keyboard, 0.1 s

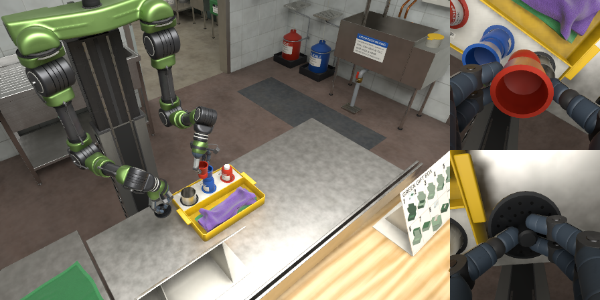R -296 1067 868, 0 100 0, -80 0 -61, 5, tips 0 -13 144, 12 9 146, -12 10 146. L -126 964 1006, 0 100 1, -39 1 -92, 39, tips 0 27 144, 12 -28 147, -12 -29 147. Base. Camera 1216, -2 65 76, 100 3 0

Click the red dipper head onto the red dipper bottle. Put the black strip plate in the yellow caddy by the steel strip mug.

R> d1 w1 x5 L> d1 w1 x15 B -10 25 0.0
